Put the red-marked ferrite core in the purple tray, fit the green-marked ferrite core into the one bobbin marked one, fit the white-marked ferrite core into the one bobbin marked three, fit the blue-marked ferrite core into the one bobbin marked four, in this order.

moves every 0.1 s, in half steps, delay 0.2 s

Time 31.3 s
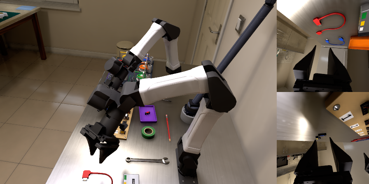C535 R469668450452572449570496429041 L474647355459573446577496436041

hold
R504524500
hold
hold
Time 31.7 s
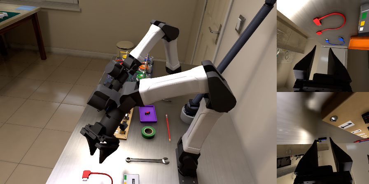C535 R469672449450572451567496426041 L473647355459573446577496436041

R507524501503502496480
hold
hold
R507524501503502496494
hold
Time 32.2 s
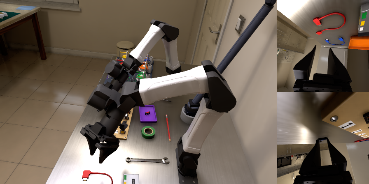C535 R468672449450571451567496425024 L473646355459573446577496436041

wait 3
R504492498502502499500
R498460496501500502500
R498426492504496504500
R499400489511490508500
R504402480522478513500
R512420474534464519500
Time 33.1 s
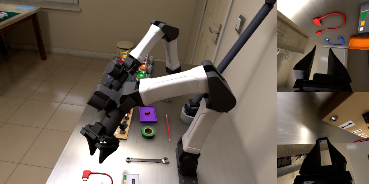C535 R469671450450572452567496425024 L473646355459573446577496436041

R526454471548450521500
R543488474564440520500
R549502478575432521500
R546502475580428525500
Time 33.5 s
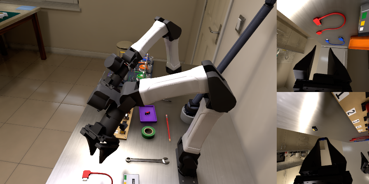C535 R469660445450572452574506433024 L473646355459573446577496436041

R540506473583424528500
R538508479583422528500
R537510484585420527500
R535506485583420528500
